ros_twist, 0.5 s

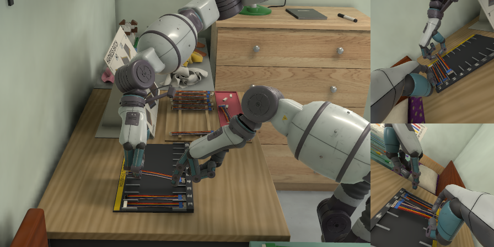R 701 185 60, -1 5 -100, 7 100 5, 8, tips 24 38 134, 27 77 136, 9 55 79. L 525 267 78, -1 1 -100, -100 -1 1, 0, tips 44 -96 117, 40 -136 150, 7 -50 81. Base. Camera 594 1237 697, -1 -91 -42, -100 0 3

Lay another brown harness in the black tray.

right_twist: {linear: {x: 0.000, y: 0.000, z: -0.030}, angular: {x: 0.00, y: 0.00, z: 0.00}}
right_gripper: {position: 0.000}
right_thumb: {thumb_x: 0.000, thumb_y: 0.000, thumb_z: 0.000}
right_index: {index_x: 0.000, index_y: 0.000, index_z: 0.000}
right_middle: {middle_x: 0.000, middle_y: 0.000, middle_z: 0.000}
left_twist: {linear: {x: 0.000, y: 0.000, z: 0.000}, angular: {x: 0.00, y: 0.00, z: 0.00}}
left_gripper: {position: 0.000}
left_thumb: {thumb_x: 0.000, thumb_y: 0.000, thumb_z: 0.000}
left_index: {index_x: 0.000, index_y: 0.000, index_z: 0.000}
left_middle: {middle_x: 0.000, middle_y: 0.000, middle_z: 0.000}
cmd_vel: {linear: {x: 0.000, y: 0.000}, angular: {z: 0.000}}
